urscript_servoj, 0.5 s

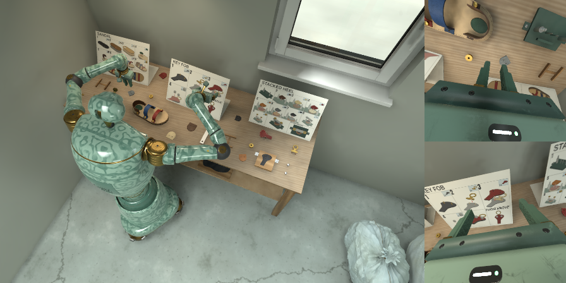R joints 85 67 -56 127 -157 93 28, 565 -303 328, 82 0 -58, 1 -100 1, 99. L joints 91 46 -75 94 127 -123 92, 537 261 172, -1 0 -100, -6 100 0, 24. Torso joints 266. Base. Camera -362 -730 1589, 44 19 -88, 39 -92 -1
servoj([1.4820, 1.1711, -0.9813, 2.2080, -2.7331, 1.6175, 0.4826]) # right
rq_move(25) # right
servoj([1.5877, 0.8046, -1.3104, 1.6350, 2.2114, -2.1397, 1.6086]) # left
rq_move(200) # left
set_torso([0.266])
set_base([0.000, 0.000, 0.0000])

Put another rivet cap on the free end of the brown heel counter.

servoj([1.4822, 1.1708, -0.9818, 2.2080, -2.7339, 1.6184, 0.4823]) # right
servoj([1.6881, 1.0121, -1.3627, 1.6691, 2.3052, -2.1543, 1.8425]) # left
set_base([0.000, 0.000, -0.0002])
